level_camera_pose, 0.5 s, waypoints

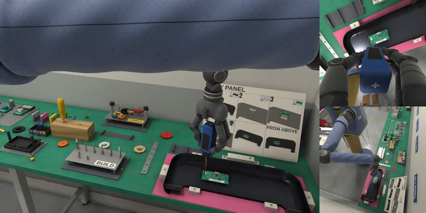R 183 505 713, 2 100 -1, 78 -3 -63, 36, tips 0 -28 176, 15 30 178, -15 30 178. Base. Camera 680, 1 45 89, 100 -2 0
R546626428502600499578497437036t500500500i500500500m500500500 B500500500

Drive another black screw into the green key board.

R546627428502600499578498437021t500528489i500477492m500477493
